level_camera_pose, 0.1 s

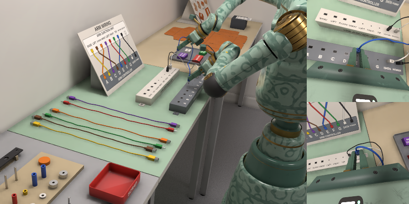R 177 571 1754, -66 70 26, 37 0 93, 11. L 221 638 1535, -66 71 25, 37 1 93, 11. Base. Camera 729, 3 45 89, 100 -7 0
R544643688434570526537500593011 L555659634434571525537501593011 B500500500

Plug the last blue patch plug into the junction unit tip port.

R544643688434570526537500593000 L555660634434571525537501593000
